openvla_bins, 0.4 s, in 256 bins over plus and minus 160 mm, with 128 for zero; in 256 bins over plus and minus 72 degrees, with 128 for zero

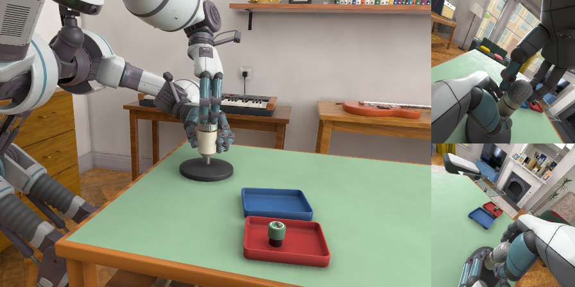R -16 -76 832, -4 96 29, 7 29 -95, 54, tips 22 21 153, 30 96 154, 6 96 155. L -20 -3 854, 0 68 -74, -100 -2 -3, 39, tips 23 -27 153, 31 -86 154, 6 -87 154. Camera 323, 3 -96 -29

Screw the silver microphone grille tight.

128 128 129 131 53 105 115 128 128 128 128 127 128 128 127 129 128 128 128 128 128 128 52 128 128 128 128 128 128 128 128 128
